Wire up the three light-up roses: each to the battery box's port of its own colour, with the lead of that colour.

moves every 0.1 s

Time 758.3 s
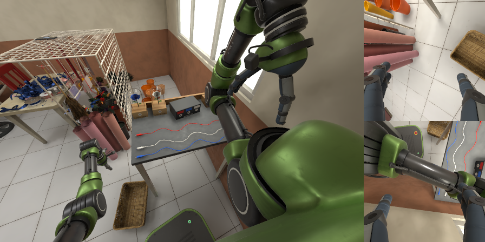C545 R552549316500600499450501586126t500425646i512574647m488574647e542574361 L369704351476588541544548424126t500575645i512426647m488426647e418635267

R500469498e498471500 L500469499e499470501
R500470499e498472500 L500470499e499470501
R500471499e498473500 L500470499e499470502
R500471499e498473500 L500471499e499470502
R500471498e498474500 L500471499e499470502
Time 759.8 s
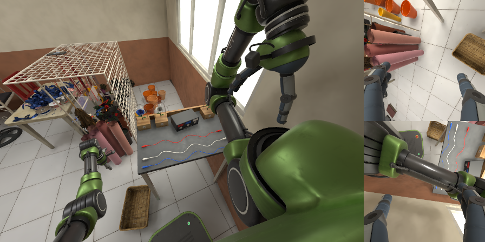C545 R552548316500600499450501586126t500425646i512574647m488574647e542573361 L369703351476588541544548424126t500575645i512426647m488426647e418635267

R500473498e498475500 L500472498e499471501
R500473498e498475500 L500473498e499470502
R500471498e497474500 L500471499e499470502
R500471499e497474500 L500471499e499470502
R500472499e497474500 L500471499e499470502
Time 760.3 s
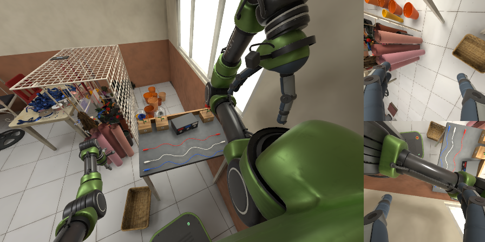C545 R552548316500600499450501586126t500425646i512574647m488574647e542573361 L369703351476588541544548424126t500575645i512426647m488426647e418636267

R500471498e498474500 L500471499e499470502
R500472498e498475500 L500472499e499470502
R500473498e498475500 L500473499e499470502
R500473498e498475500 L501473499e499471502
R500474498e497476500 L501473499e499471502
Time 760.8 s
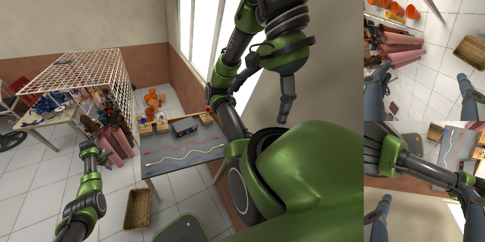C545 R552548316500600499450501586126t500425646i512574647m488574647e542573361 L369703351476588541544548424126t500575645i512426647m488426647e418635267

R500473498e497475500 L500473499e499471502
R500473498e497475500 L500473498e499471502
R500472498e497474500 L500471498e499471502
R500472498e498475500 L500472498e499470502
R500471498e498474500 L500471499e499470502
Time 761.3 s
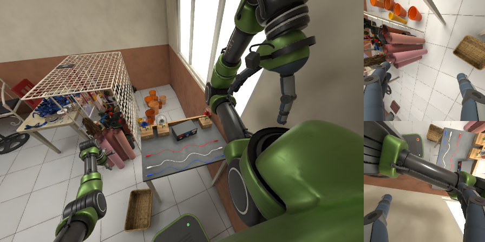C545 R552548316500600499450501586126t500425646i512574647m488574647e542573361 L369704351476588541544548424126t500575645i512426647m488426647e418636267

R500472498e498474500 L500472499e499470502
R500472499e497475500 L500471499e499470502
R500472499e497475500 L500472499e499470502
R500473498e497475500 L500472498e499470502
R500474498e497477500 L500474498e499470502
